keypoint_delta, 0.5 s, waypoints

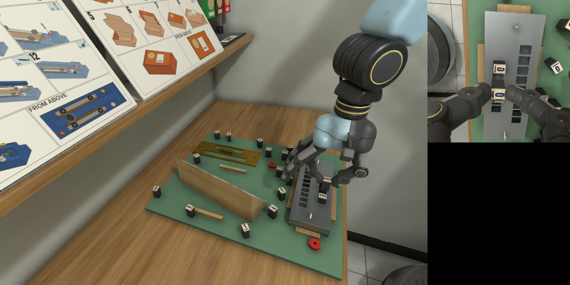R 246 404 413, -4 100 2, -91 -4 42, 13, tips 0 -20 175, 30 95 176, 0 16 178, -30 95 176. Camera 511, -4 56 83, 100 8 0

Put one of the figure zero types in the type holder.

R498508500487500504511501493t500506498i500500500m500490497r500500500
